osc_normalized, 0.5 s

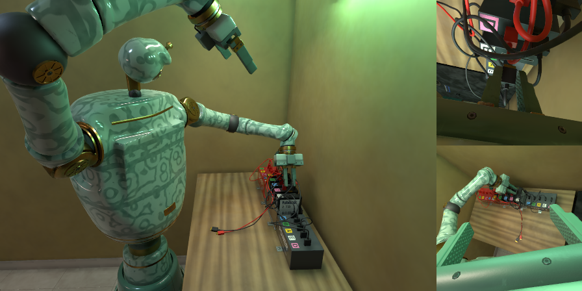R 384 36 692, 23 68 -69, 80 -54 -27, 110. L 466 383 201, 24 -45 -86, 87 49 -2, 21. Base. Camera 645 -542 700, -46 82 -34, 88 48 -2

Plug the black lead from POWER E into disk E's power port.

[0.000, 0.000, 0.000, 0.000, 0.000, 0.000, -1.00, 0.125, 0.080, -0.054, 0.000, 0.000, 0.000, 1.00, 0.000, 0.000, 0.000]
